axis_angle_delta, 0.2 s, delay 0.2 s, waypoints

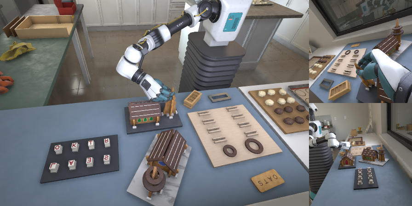R 483 -477 151, -3 86 -51, 100 4 2, 3, tips 15 37 124, 21 56 124, 3 55 123, -10 40 66, -22 39 59. Base. Camera 998 -679 624, -69 17 -70, 20 98 4

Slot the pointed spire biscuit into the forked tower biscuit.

position: 0.0 0.0 0.0; gripper: 0.5; thumb: 0.0 -0.2 0.0; index: 0.0 0.2 0.0; middle: 0.0 0.3 0.0; ring: 0.0 0.0 0.0; little: 0.0 0.0 0.0
base: 0.0 0.0 0.0
